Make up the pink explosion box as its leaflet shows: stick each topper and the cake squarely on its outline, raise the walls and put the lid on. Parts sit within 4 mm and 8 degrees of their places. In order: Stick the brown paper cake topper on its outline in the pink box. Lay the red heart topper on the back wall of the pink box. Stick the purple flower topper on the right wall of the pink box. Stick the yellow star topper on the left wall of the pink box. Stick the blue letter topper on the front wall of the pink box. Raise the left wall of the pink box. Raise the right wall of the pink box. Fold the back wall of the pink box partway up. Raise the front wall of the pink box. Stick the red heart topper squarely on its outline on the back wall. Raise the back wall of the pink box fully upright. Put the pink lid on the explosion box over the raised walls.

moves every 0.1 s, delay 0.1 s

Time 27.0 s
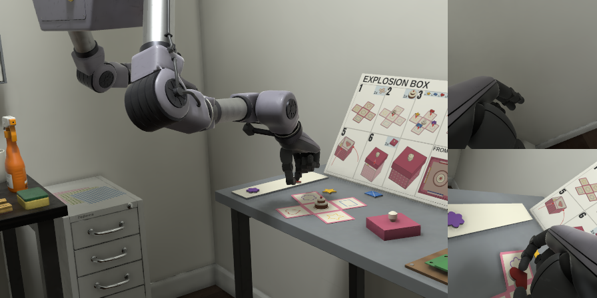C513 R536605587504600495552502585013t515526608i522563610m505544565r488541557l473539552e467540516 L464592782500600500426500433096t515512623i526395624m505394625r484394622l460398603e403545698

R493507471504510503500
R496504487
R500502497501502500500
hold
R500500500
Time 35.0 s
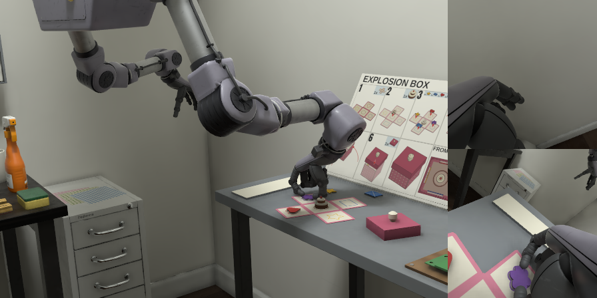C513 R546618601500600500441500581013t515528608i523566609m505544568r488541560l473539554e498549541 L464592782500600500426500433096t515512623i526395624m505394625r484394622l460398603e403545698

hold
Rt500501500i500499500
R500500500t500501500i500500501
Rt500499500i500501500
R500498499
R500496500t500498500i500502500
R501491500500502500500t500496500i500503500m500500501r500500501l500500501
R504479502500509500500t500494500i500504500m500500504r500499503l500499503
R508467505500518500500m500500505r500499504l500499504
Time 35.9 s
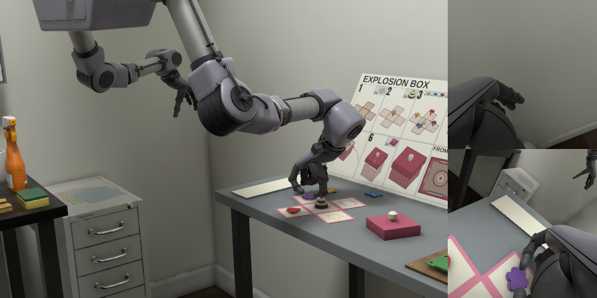C513 R546616601500600500443500582017t515525608i523569609m505544568r488541561l473538554e498549540 L464592783500600500426500433096t515512623i526395624m505394625r484394622l460398603e403545698

R512468509500528500500m500500504r500499504l500499504
R515478512500536500500m500500503r500500503
R517489514501541500500
R518495515501542500500l500500501
R517500514501542500500
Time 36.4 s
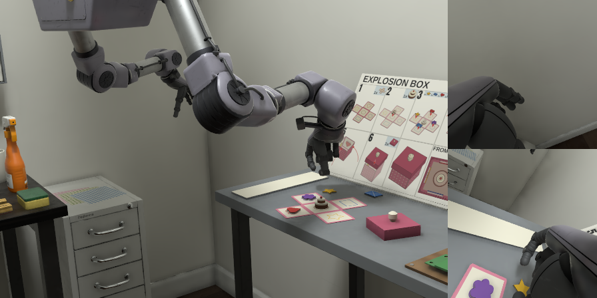C513 R553604606500600499497501600022t515521608i523571609m505544574r489540566l473537559e496545531 L464592782500600500426500433096t515512623i526395624m505394625r484394622l460398603e403545698

R515504512500541499500
R510506508500535499500
R506505505500527499500
R503504502500516499500
hold
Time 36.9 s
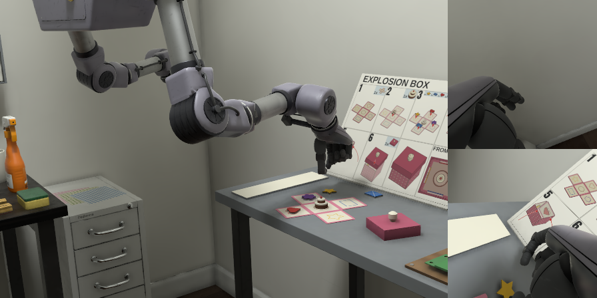C513 R559605611499600500554500584022t515521608i523571609m505544574r489540566l473537560e484552540 L464592782500600500426500433096t515512623i526395624m505394625r484394622l460398603e403545698

hold
R500501500499500500500
hold
hold
R500517499
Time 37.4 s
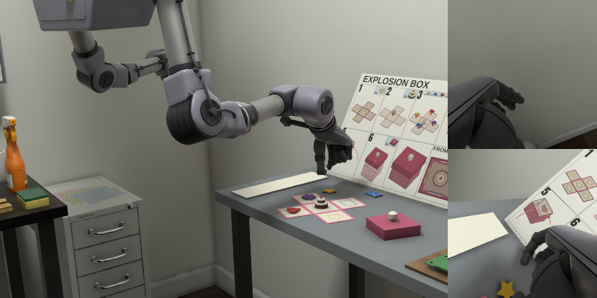C513 R559606611500600500556500583022t515521608i523571609m505544574r489540566l473537560e482553542 L464592782500600500426500433096t515512623i526395624m505394625r484394622l460398603e403545698

R501533499500501499500
R500535500
R500524501
R501512500500500500500
hold
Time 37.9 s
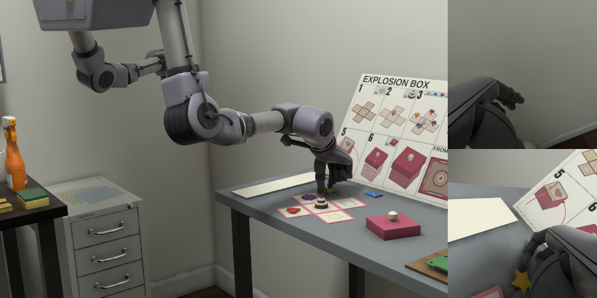C513 R559619611500600500557500582022t515521608i523571609m505544574r489540566l473537560e481555546 L464592782500600500426500433096t515512623i526395624m505394625r484394622l460398603e403545698

R500500500
hold
Rt500502500i500499500
Rt500505500i499496500
hold
Ri499496500
Ri499496500
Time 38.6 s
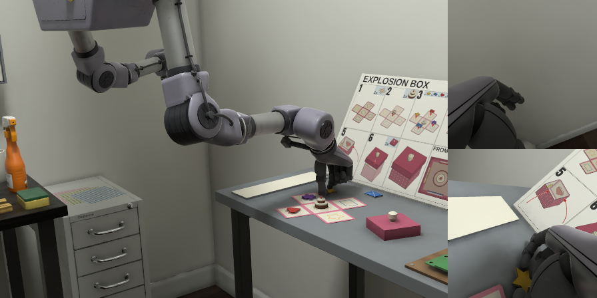C513 R559619611500600500557500582016t515525608i523568609m505544574r489540566l473537560e481555546 L464592782500600500426500433096t515512623i526395624m505394625r484394622l460398603e403545698

Rt500501500i499496500
Rt500502500i499496500
Rt500503500i499496500
Rt500503500i499496500
Rt500503500i499496500
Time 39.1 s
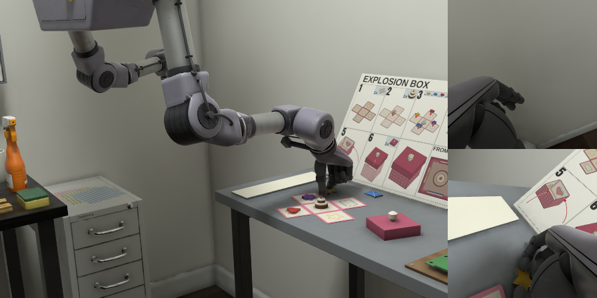C513 R559619611500600500557500582010t515528608i522562609m505544574r489540566l473537560e481555546 L464592782500600500426500433096t515512623i526395624m505394625r484394622l460398603e403545698

Rt500501500i500501500
Ri500498499l500500499
R500500499t501503498i500496498m500500497r500500497l500500498
R500497500l500500497
R500491498t500504498i499495498m500500497r500500497
R499477488500497500500t500503499i500497499m500500497r500500497l500500498
R498467476500494500500t500502500i500498500m500500497l500500498
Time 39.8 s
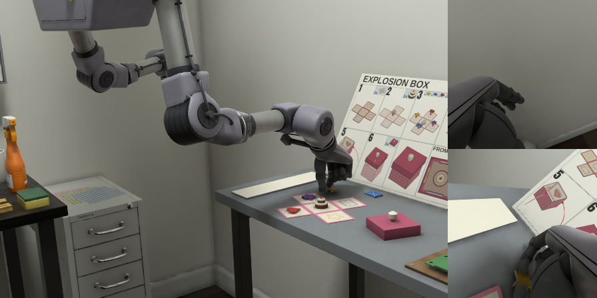C513 R559616610500600500557500582007t515530608i522559609m505544571r489540562l473537557e481555546 L464592782500600500426500433096t515512623i526395624m505394625r484394622l460398603e403545698

R496469462500491500500m500500497r500501498l500501498
R494480454500489500500
R492488449500488501500t501504499i500497499
R492494446500488501500i500496499
R493500446501488501500t501505499i500496498m500500499r500500499l500501499
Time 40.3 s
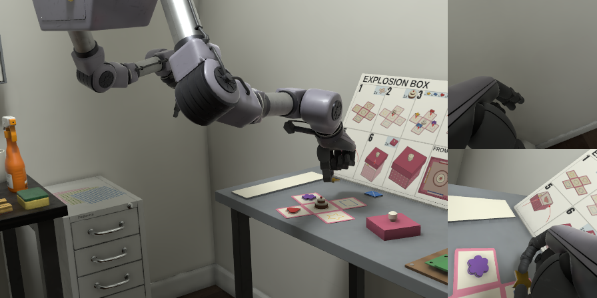C513 R557605589501600499541500591007t515530608i522559610m505544567r488541560l473538554e490538516 L464592782500600500426500433096t515512623i526395624m505394625r484394622l460398603e403545698

R493504448501487501500i500495497m500500498r500501498
R495507458500487500500l500501498
R497508469500488500500t501505498i500496498
R498506483500492501500t501504498i500497499l500500499
R499502493m500500501r500499501l500500501
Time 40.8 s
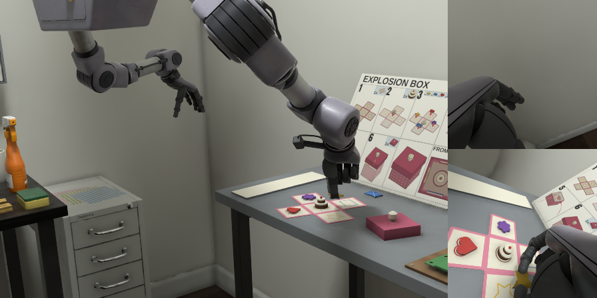C513 R555607567501600500521500598007t515530609i522558609m505544566r488542558l472539552e505509499 L464592782500600500426500433096t515512623i526395624m505394625r484394622l460398603e403545698

Rm500500502r500499502l500499502
hold
R500502500500501500500
R500511500500506500500
R499521501500510500500
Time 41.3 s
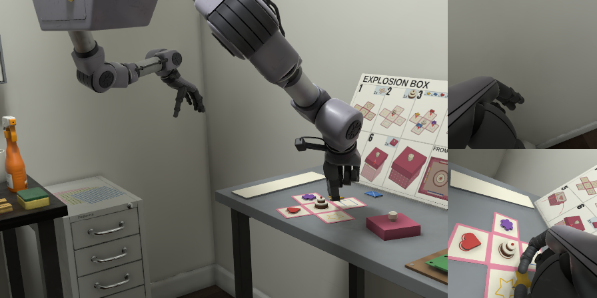C513 R555608567500600500520500598007t515530609i522559610m505544567r488541560l473538554e506508499 L464592782500600500426500433096t515512623i526395624m505394625r484394622l460398603e403545698

R497525502500508500500
R499522501500503500500
R501515500
R500509500
R499505500
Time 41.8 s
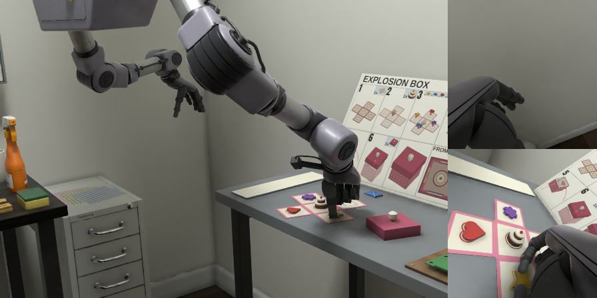C513 R554618567500600500529500596007t515530608i522558609m505544567r488541560l473538554e496522504 L464592782500600500426500433096t515512623i526395624m505394625r484394622l460398603e403545698

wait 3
R499502499t501503500i500499500
Rt500499500i500499500
R499501499i500501500
R499500499
R499497499t500498500i500502500
R501492500500502500500i500502500
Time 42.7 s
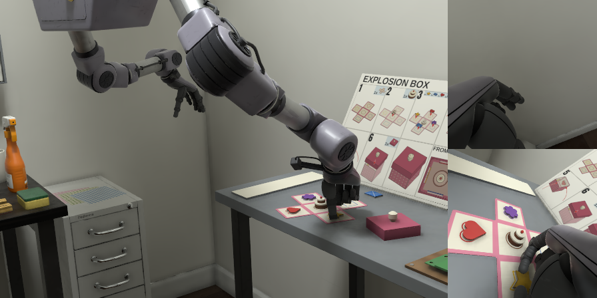C513 R554618567500600500529500596008t515528608i522559608m505544567r488541560l473538554e496523504 L464592782500600500426500433096t515512623i526395624m505394625r484394622l460398603e403545698

R505482505500509500500t500495500i501507500m500500502r500500502l500500502
R509473510500518500500t500493501i501510501m500500504r500499504l500499503
R511475514500527500500t500492501i501512501m500500505r500499504l500499504
R513482515500534499500t500490502i501512501m500500504r500499504
R515489518500539499500t501494500m500500503l500500502
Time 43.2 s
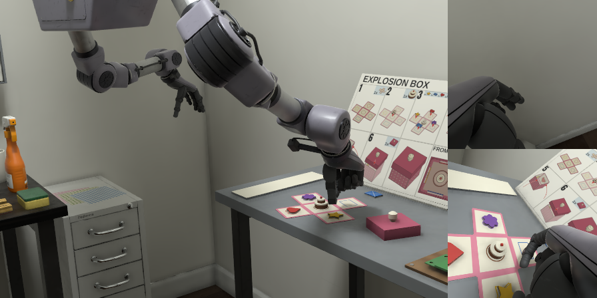C513 R557609570499600500550501587021t515521609i523569609m505544571r489540563l473538557e495520502 L464592782500600500426500433096t515512623i526395624m505394625r484394622l460398603e403545698

R518491521500542499500t500498499
R521493523500544499500t500500499
R522494524500544499500
R522496525500544499500
R523498526499544500500
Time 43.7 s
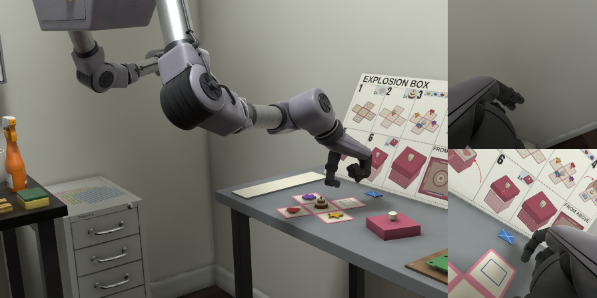C513 R566605581500600501595500531030t515515609i524577610m505544574r489540566l473538559e482542520 L464592782500600500426500433096t515512623i526395624m505394625r484394622l460398603e403545698

R522500525499544500500
R522500525499544500500
R519502523499544500500
R518502521499544500500
R515503518499543500500
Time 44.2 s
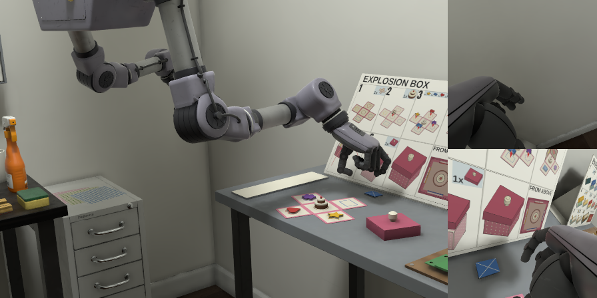C513 R577604593500600501589500455031t515515609i524577610m505544574r489540566l473538559e486557559 L464592782500600500426500433096t515512623i526395624m505394625r484394622l460398603e403545698

R513503516499544501500
R509503512499539501500
R506502507499531501500
R502503503499520501500
hold
